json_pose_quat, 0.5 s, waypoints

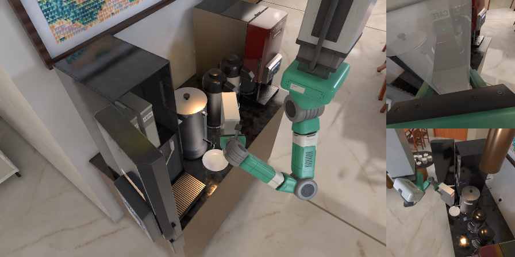R -130 251 438, 70 56 -44, 63 -78 0, 66. Base. Camera -841 -151 1396, 49 44 -75, 62 -78 -5
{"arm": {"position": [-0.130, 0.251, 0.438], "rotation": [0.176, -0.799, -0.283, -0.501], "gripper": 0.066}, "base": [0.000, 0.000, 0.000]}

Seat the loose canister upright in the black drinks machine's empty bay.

{"arm": {"position": [-0.239, 0.266, 0.544], "rotation": [0.313, -0.689, -0.475, -0.448], "gripper": 0.056}}
